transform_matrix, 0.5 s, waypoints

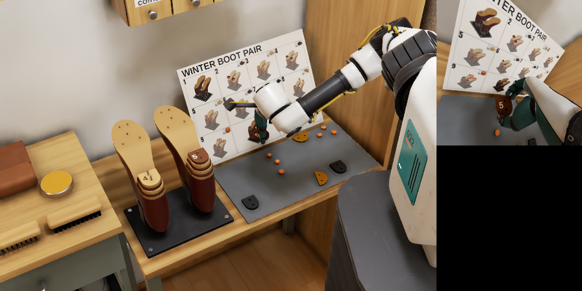R 226 -580 877, 0 0 -100, -6 -100 0, 45, tips 15 16 125, 24 77 125, 6 77 125, -10 41 60, -21 40 55. Base. Camera 368 581 1912, -1 -73 -68, -100 6 -4
matrix: 0.998 -0.064 -0.001 0.226 -0.064 -0.998 -0.002 -0.580 0.000 0.002 -1.000 0.877; gripper: 0.045; thumb: 0.015 0.016 0.125; index: 0.024 0.077 0.125; middle: 0.006 0.077 0.125; ring: -0.010 0.041 0.060; little: -0.021 0.040 0.055
base: 0.000 0.000 0.000

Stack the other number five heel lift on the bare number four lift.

matrix: 0.988 0.155 0.003 0.367 0.155 -0.988 -0.001 -0.474 0.003 0.002 -1.000 0.993; gripper: 0.031; thumb: 0.016 0.020 0.124; index: 0.024 0.075 0.125; middle: 0.006 0.076 0.125
